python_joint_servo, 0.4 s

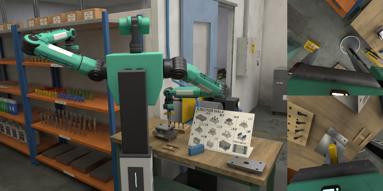R joints 48 48 -78 120 -124 86 148, 425 -190 179, 0 0 -100, -98 -21 0, 15. L joints 41 122 -18 120 125 -100 17, 301 504 642, 0 0 -100, 0 -100 0, 110. Torso joints 867. Base. Camera -1424 -196 773, 97 11 -22, 10 -99 -4
right.servo_j([0.839, 0.836, -1.361, 2.097, -2.156, 1.506, 2.584])
right.gripper.move(0.015)
left.servo_j([0.723, 2.137, -0.315, 2.098, 2.183, -1.743, 0.290])
left.gripper.move(0.110)
torso.move(0.867)
base.move(0.000, 0.000, 0.000)

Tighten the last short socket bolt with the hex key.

right.servo_j([0.900, 0.840, -1.418, 2.102, -2.126, 1.489, 2.206])
right.gripper.move(0.000)
